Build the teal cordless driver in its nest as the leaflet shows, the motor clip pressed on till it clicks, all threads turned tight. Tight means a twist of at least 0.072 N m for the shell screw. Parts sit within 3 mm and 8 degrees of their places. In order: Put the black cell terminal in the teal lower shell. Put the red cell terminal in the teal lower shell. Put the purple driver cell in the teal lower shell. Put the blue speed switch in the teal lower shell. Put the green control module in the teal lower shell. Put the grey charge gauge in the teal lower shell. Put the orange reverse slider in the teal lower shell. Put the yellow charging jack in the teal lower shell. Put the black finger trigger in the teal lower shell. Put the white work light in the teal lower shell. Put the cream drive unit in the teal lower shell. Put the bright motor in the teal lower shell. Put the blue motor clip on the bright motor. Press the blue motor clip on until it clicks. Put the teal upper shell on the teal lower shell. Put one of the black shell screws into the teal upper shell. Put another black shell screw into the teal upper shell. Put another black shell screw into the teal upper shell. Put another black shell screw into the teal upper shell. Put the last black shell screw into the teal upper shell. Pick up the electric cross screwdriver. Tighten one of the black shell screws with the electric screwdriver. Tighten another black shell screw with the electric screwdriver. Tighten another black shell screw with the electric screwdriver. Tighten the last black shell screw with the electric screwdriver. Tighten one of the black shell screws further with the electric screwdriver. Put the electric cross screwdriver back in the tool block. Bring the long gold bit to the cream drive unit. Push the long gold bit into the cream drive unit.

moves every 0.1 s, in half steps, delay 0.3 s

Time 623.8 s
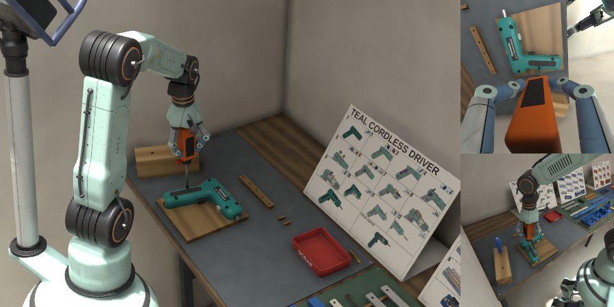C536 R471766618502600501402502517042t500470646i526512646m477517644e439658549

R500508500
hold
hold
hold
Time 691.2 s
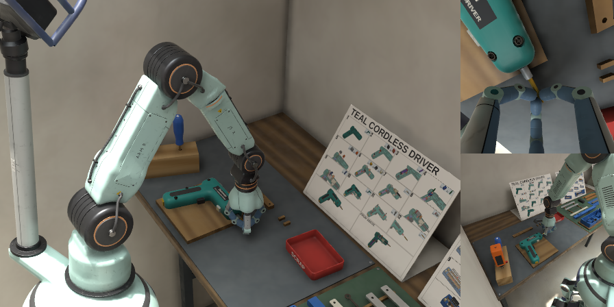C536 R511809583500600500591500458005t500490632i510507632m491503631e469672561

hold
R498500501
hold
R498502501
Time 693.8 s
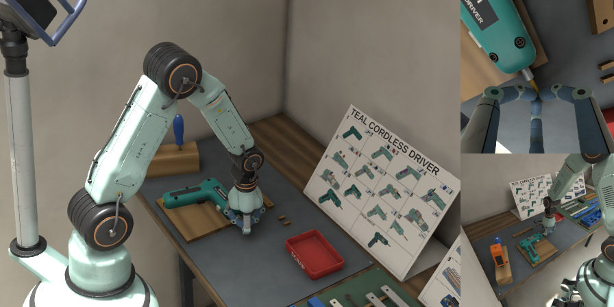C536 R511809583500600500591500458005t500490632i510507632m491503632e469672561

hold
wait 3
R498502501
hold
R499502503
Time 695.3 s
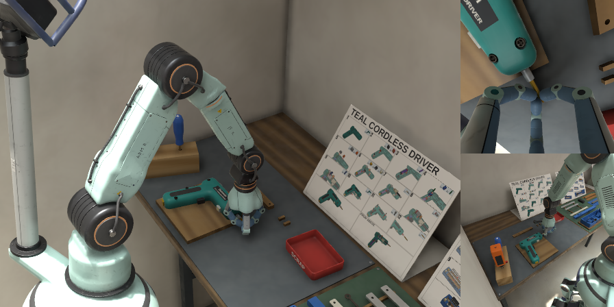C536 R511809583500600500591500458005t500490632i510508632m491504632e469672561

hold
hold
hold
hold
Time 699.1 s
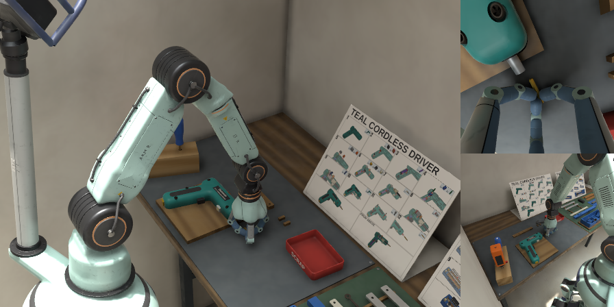C536 R513814579500600500591500458005t500490632i510507632m491503631e474675561

hold
hold
hold
Ri496498498m502501499
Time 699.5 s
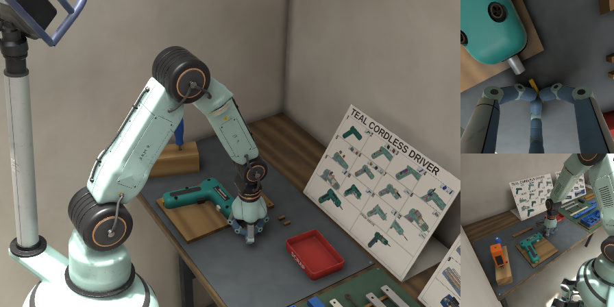C536 R513814579500600500591500458005t500490632i510507632m491503632e474675561

Rt500501500i499499500m501500500
R500500500t500499500i501500500m499501500
Rt500496500i503502500m497502500
Rt500495500i504502500m496503500
Rm496502500
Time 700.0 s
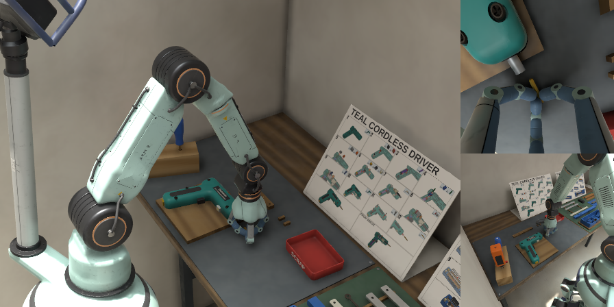C536 R513814579500600500591500458005t500490632i510507632m491503632e474675561

Rt500497500i501500500m497503500
Ri501500500m498503500
Rt500499500m499502501
hold
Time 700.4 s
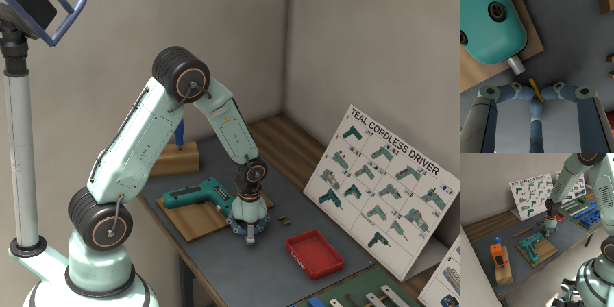C536 R513814579500600500591500458014t500485632i514509632m487505632e474675561

Rm499501501
hold
hold
R500498500
R499498498
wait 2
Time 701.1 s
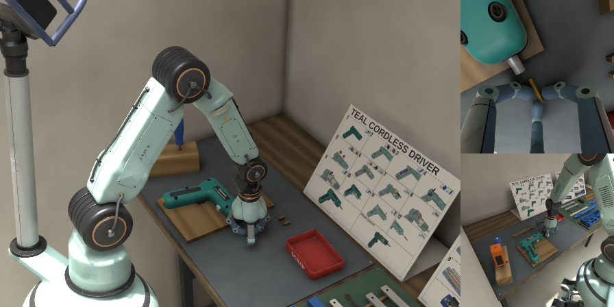C536 R513814579500600500591500458017t500484632i514509632m485508633e474675561

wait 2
R499502498
R499504498
R500506500
R501506502
R500500500i500500501m500500501
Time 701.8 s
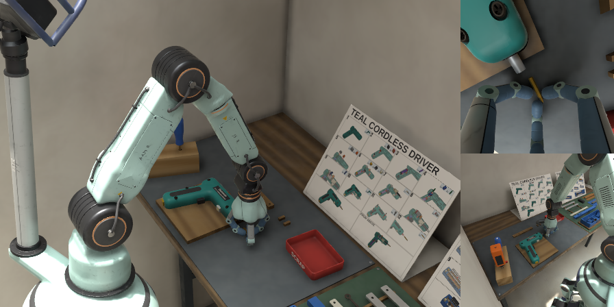C536 R513814579500600500591500458017t500484632i514509632m485508633e474675561

Rt500500501
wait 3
Ri500499500
Rt500505500i496497500m504498500
hold
R501502502t500505500i496497500m504498500
Rt500504500i495497500m504498500
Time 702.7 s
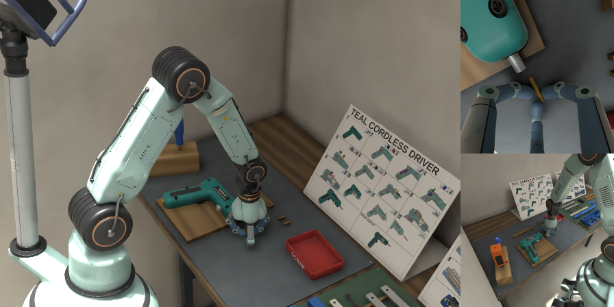C536 R513814578500600500591500458017t500484633i514509633m486508633e474675561

Rt500500499i499499499m501500499
R500502500t500501498i496498497m503499497
Rt500502498i496497496m504499497
Rt500503498i495497497
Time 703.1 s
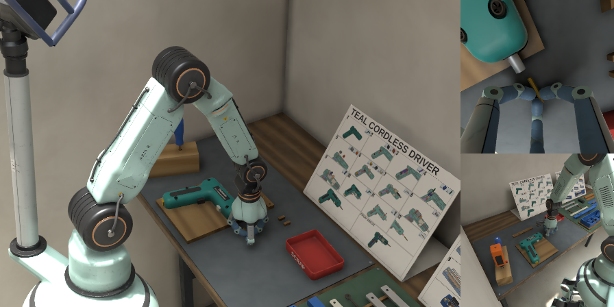C536 R513814579500600500591500458008t500489633i511506633m489506633e474675561

hold
Rm503500499
hold
hold
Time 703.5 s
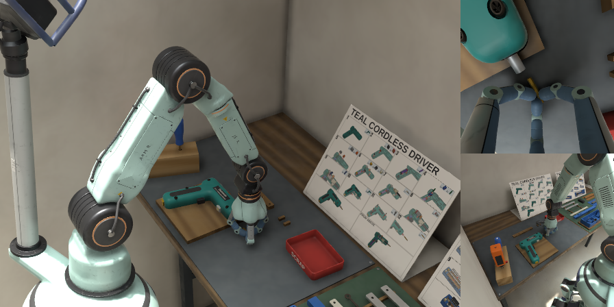C536 R513814579500600500591500458006t500489632i510506632m490505631e474675561

R500496500
R500490500
R499484503
R498480505
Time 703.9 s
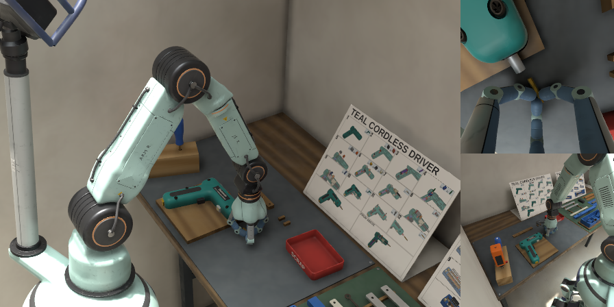C536 R513814579500600500591500458006t500489632i510506632m491504631e474675561

R497482510
R494488511498502501500i496496497m503501499
R494494511
R497498508500500500500
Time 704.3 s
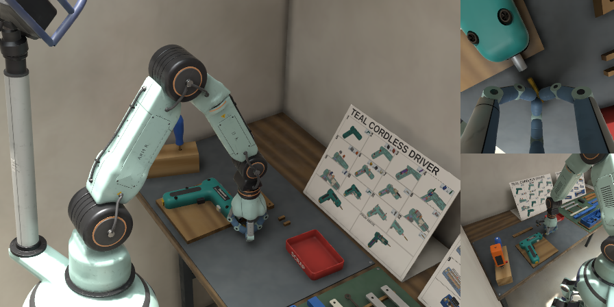C536 R513811579500600500591500458006t500489632i510506632m491504631e472673560

hold
hold
Ri495497497m503499498
hold
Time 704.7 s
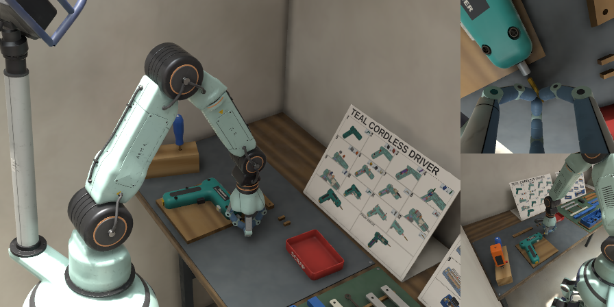C536 R512809581500600500590500457006t500489632i510506632m491504632e470672560

hold
hold
hold
hold
R497500503
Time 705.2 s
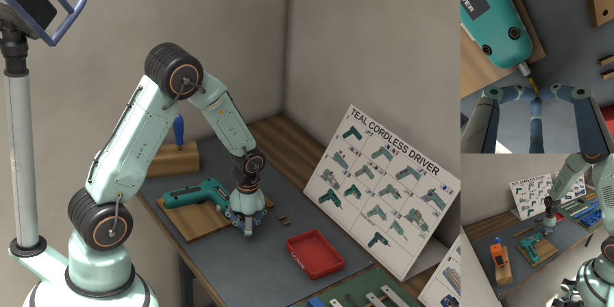C536 R512809581500600500590500457005t500489632i510506632m491503631e470672560

R496500506
R498500505
R499500503
Ri496497497m504501498
R499500503
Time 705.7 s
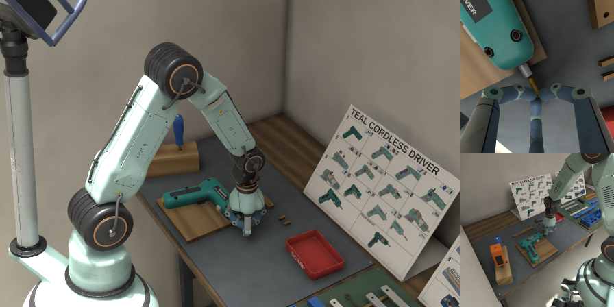C536 R511809582500600500590500457005t500489632i510506632m491503631e470672561

R497500503
R497500503
hold
hold
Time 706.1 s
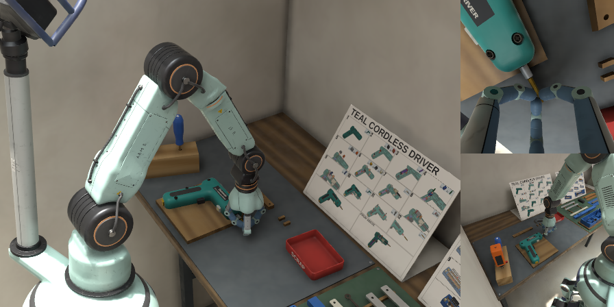C536 R511809582500600500590500457005t500490632i510506632m491503631e470672561

hold
hold
hold
hold
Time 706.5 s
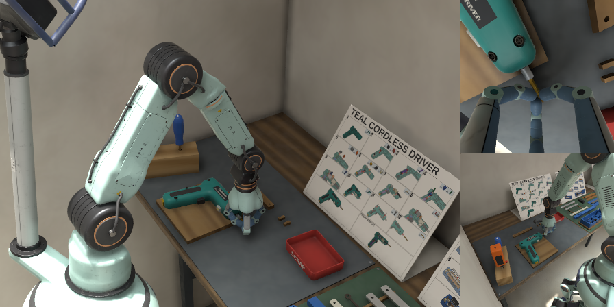C536 R511809583500600500590500457005t500490632i510507632m491503631e469672561

Ri497495498m504502499
hold
hold
R502500499i495497497m503500498
R503500497
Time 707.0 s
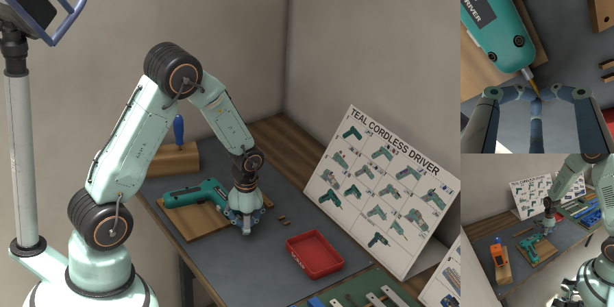C536 R511809583500600500590500457005t500490632i510507632m491504632e469672561

R503500497
R503500497
R503500497
hold
